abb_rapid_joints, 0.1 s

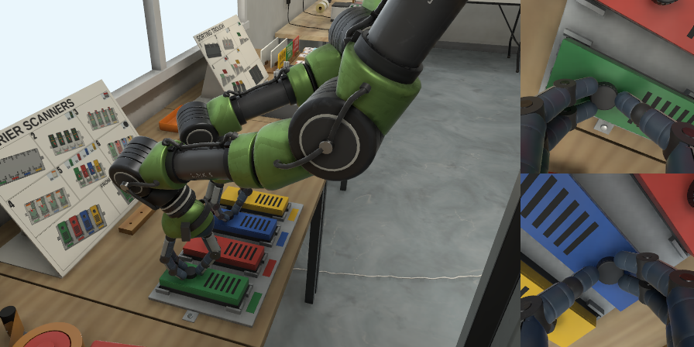R joints -27 25 45 -17 -104 -26, 493 -44 55, 3 2 -100, 59 80 4, 14, tips 0 -16 145, 12 15 147, -12 17 146. L joints -6 18 57 18 -108 27, 490 149 55, 3 0 -100, -93 -36 -3, 14, tips 0 15 145, 12 -17 147, -12 -16 146. Torso joints 816. Base. Camera 173 670 623, 28 -81 -52, -95 -32 0
T_ROB_R: MoveAbsJ [-27.0,24.7,45.5,-16.9,-104.1,-25.6], vmax, fine, tool0;
T_ROB_R: g_MoveTo 14.4;
T_ROB_R: Set_thumb [0.0,-15.9,144.7];
T_ROB_R: Set_index [11.5,14.7,146.5];
T_ROB_R: Set_middle [-11.5,16.6,146.3];
T_ROB_L: MoveAbsJ [-5.9,17.5,56.5,17.6,-107.9,27.2], vmax, fine, tool0;
T_ROB_L: g_MoveTo 14.5;
T_ROB_L: Set_thumb [0.0,15.4,144.9];
T_ROB_L: Set_index [11.5,-16.7,147.0];
T_ROB_L: Set_middle [-11.5,-15.7,146.4];
Set_torso [816.3];
Set_base [0.0,0.0,0.0];

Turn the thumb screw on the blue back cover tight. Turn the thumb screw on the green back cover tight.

T_ROB_R: MoveAbsJ [-23.0,27.0,41.7,2.2,-107.1,3.3], vmax, fine, tool0;
T_ROB_R: g_MoveTo 0.0;
T_ROB_R: Set_thumb [0.0,-7.6,141.2];
T_ROB_R: Set_index [11.5,6.9,143.7];
T_ROB_R: Set_middle [-11.5,7.8,143.4];
T_ROB_L: MoveAbsJ [-10.2,19.3,53.8,-1.6,-111.5,-2.8], vmax, fine, tool0;
T_ROB_L: g_MoveTo 0.2;
T_ROB_L: Set_thumb [0.0,6.8,141.6];
T_ROB_L: Set_index [11.5,-7.0,143.7];
T_ROB_L: Set_middle [-11.5,-9.0,144.1];
Set_base [-0.1,0.1,0.0];
